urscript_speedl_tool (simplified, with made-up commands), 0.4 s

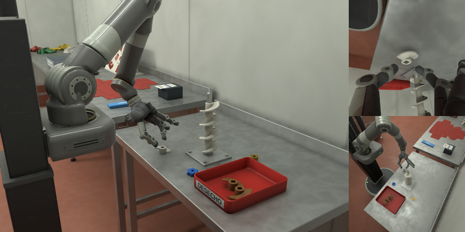R -75 544 1263, 53 82 -24, 50 -7 86, 44, tips 0 -34 176, 30 124 157, 0 32 178, -30 122 159. Camera 610, 0 33 94, 100 1 0

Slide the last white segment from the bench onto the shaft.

speedl(in_tool([0.020, -0.005, 0.080, -0.02, 0.01, -0.01]), a=5)
rq_move(182)
set_thumb([0.000, 0.000, 0.000])
set_index([0.000, 0.000, 0.000])
set_middle([0.000, 0.000, 0.000])
set_ring([0.000, 0.000, 0.000])
